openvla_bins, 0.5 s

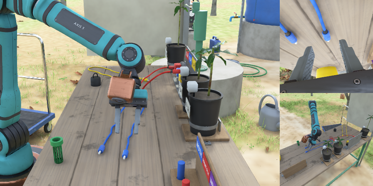R -39 109 928, -5 97 -24, 100 3 -9, 45. Camera 495, -1 -94 -35

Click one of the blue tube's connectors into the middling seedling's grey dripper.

127 167 118 128 128 128 74
